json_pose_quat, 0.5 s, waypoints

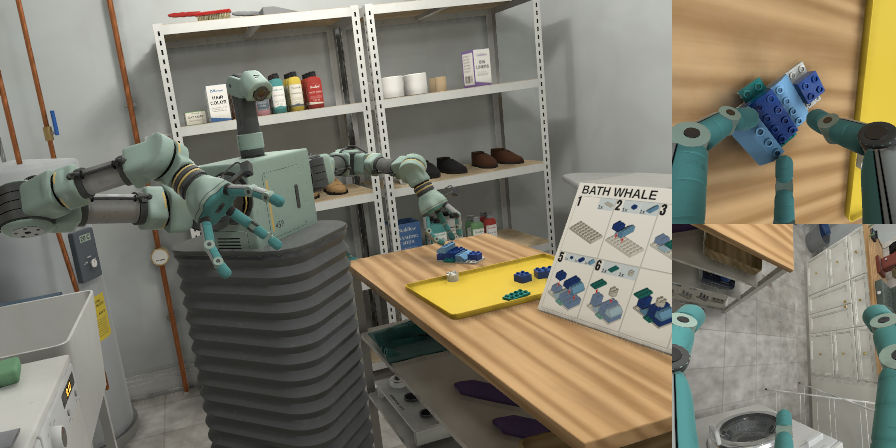R 338 -430 307, 78 1 -62, 29 -89 34, 142, tips 0 -82 147, 71 41 147, -71 41 147. L 347 481 77, 45 -8 -89, 87 -17 46, 51, tips 0 31 147, 29 -17 147, -30 -17 146. Base. Camera 943 -1197 501, -50 85 -19, 87 48 -13
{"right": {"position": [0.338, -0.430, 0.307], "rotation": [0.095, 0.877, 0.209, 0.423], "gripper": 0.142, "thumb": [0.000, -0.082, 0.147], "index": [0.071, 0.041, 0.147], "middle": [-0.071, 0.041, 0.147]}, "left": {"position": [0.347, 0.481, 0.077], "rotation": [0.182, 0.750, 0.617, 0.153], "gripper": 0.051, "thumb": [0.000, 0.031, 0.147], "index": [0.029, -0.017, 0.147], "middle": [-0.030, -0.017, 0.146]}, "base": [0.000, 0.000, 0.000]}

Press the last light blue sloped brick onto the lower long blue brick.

{"right": {"rotation": [0.095, 0.877, 0.208, 0.423]}, "left": {"position": [0.342, 0.483, 0.077], "rotation": [0.122, 0.763, 0.627, 0.101], "gripper": 0.033, "thumb": [0.000, 0.017, 0.145], "index": [0.014, -0.008, 0.144], "middle": [-0.030, -0.017, 0.145]}}
